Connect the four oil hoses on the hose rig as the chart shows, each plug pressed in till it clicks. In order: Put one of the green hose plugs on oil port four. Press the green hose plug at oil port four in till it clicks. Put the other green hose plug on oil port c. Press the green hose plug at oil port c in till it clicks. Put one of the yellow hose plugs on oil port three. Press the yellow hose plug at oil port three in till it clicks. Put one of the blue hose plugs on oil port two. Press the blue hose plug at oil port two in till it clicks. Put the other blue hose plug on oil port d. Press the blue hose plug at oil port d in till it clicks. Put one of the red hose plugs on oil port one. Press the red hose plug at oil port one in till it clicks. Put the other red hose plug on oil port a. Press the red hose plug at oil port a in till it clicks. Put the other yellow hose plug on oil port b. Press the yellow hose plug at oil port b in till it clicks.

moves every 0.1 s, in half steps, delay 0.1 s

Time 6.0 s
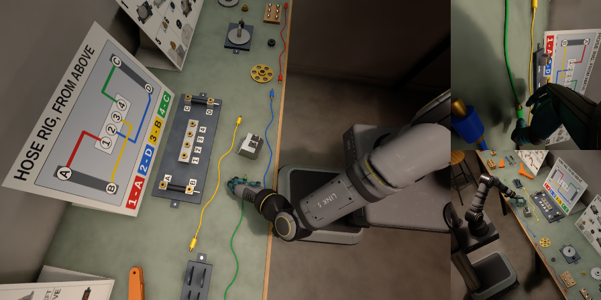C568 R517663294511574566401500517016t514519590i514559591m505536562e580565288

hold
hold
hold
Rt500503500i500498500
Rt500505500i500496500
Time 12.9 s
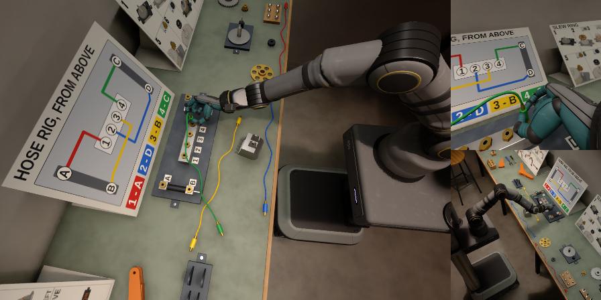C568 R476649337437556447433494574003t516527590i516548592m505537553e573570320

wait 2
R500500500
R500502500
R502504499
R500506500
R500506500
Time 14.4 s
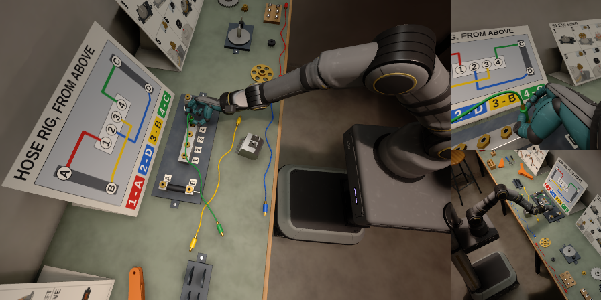C568 R476651337437556447433494574003t516527590i515548592m505537553e572571320

R500504500t500511495i502489493
R499506498i502489493
R500508500
R500512500
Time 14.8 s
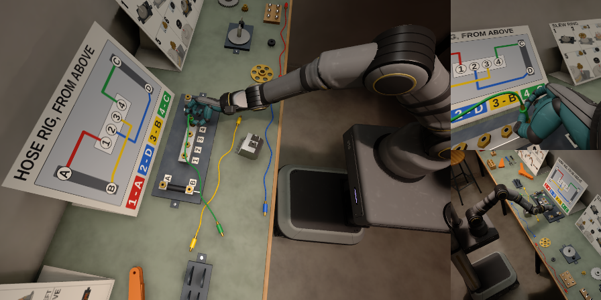C568 R476651337437556447433494574003t516527590i516547591m505537553e572572320

hold
R502514499
hold
hold
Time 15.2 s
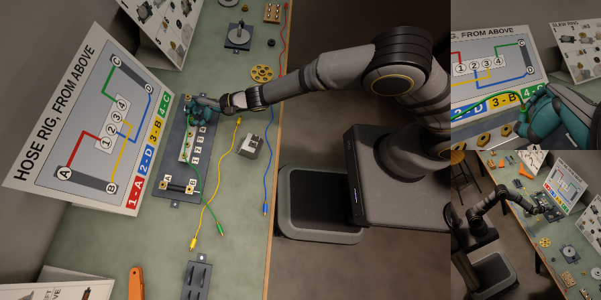C568 R476652337437556447433494574003t516527590i515547591m505537553e571572320

hold
R500506500t500506498i501494497
R500504500t499500500i500499500
R500502500t500499500i500501500
R500500500t500498500i500502500
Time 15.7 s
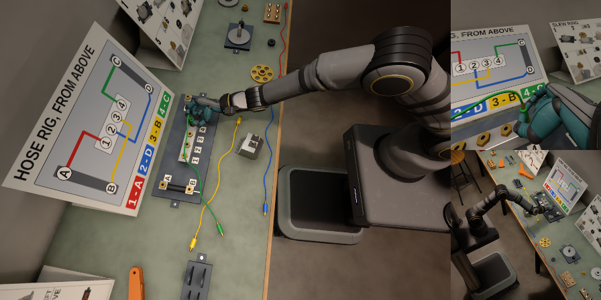C568 R476652337437556447433494574003t516527590i515548591m505537553e571572320

R500498500t500498500i500502500
R500496500499500502500t500497500i500503500
R502490499493500504500t499496500i499503500
R502482499486500508500t499499500i499505500m500499503
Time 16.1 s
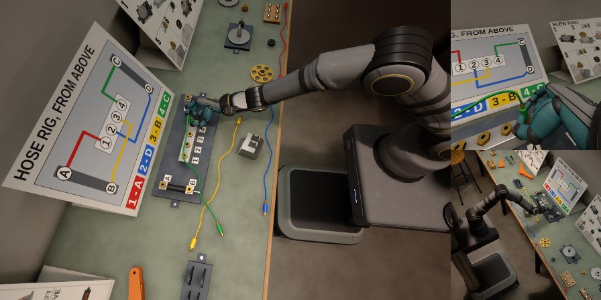C568 R476652337437556447433494574007t516524590i515550592m505537553e572572320

R502476499480500509500t499501500m500500505
R502476499478500510500m500500505
R502484499484500508500m500500505
Rm500500504
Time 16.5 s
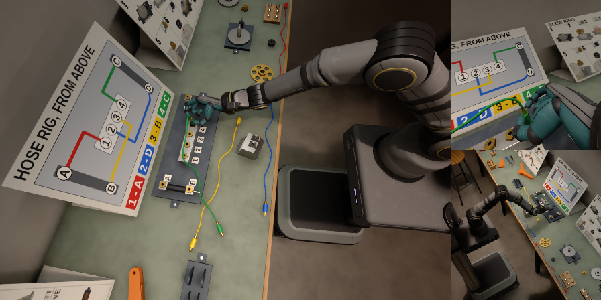C568 R476649336434548442433499574010t515523590i514555592m505537557e573571323

Rm500500503
hold
Rm500500501
Rt499503500i500497500m500500501
Rt500505500i501495500
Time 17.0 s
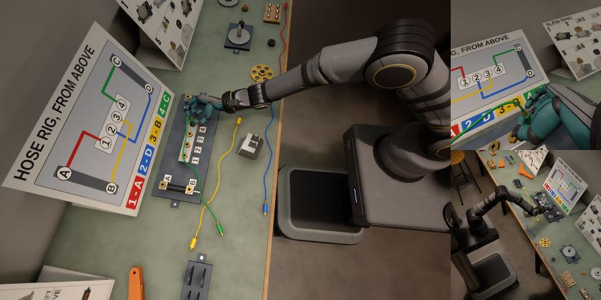C568 R476648336433544440433500574010t515524590i514555592m505537562e573571324

R499500498i501495500
Ri500495500
Ri500495500
Rt500501500i501495500
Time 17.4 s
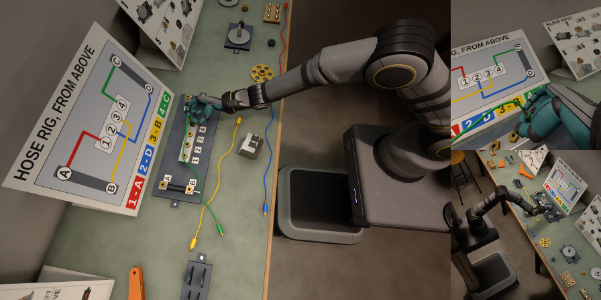C568 R476648336433544440433500574002t515528590i515549592m505537562e573571324

Rt500502501i501495500
Rt500503500i501495499
Rt500504500i500500499
Rt500502499i500497499
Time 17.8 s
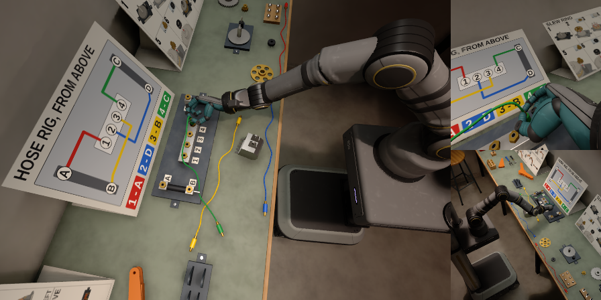C568 R476648336433544440433500574000t515530591i516545592m505537562e573571324

Rt500504498i500495497m500500498
Rt500506497i501492496m500500497
hold
R499500502m500500497
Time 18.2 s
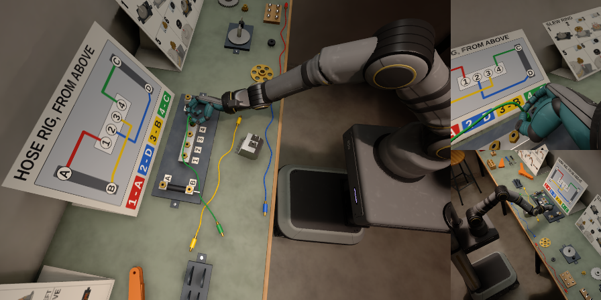C568 R476648336433544440433500574000t515531590i516545592m505537560e573571324

R499500504t501506497
R499502504m500500497
R499506502
R499510502
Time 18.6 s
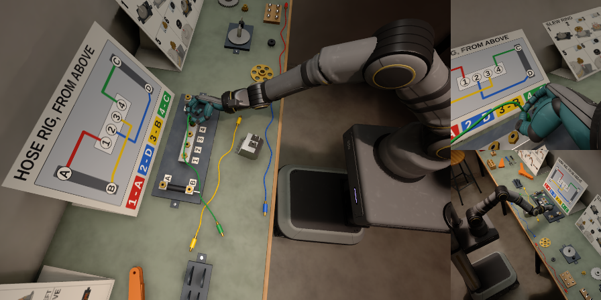C568 R476648336433544440433500574000t515531590i516544592m505537557e573572324

R498514501m500500498
R500516500
R500518500
R500518500m500500498
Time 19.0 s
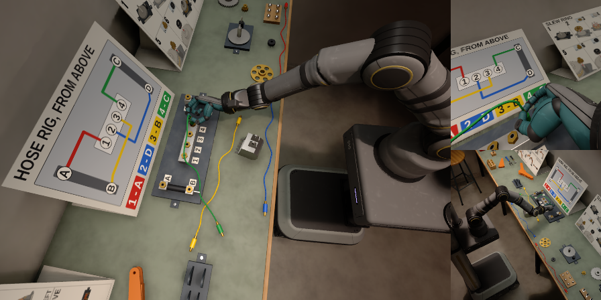C568 R475648337433543440433499574000t516531590i516544592m505537555e572572324

R500520500
hold
hold
hold
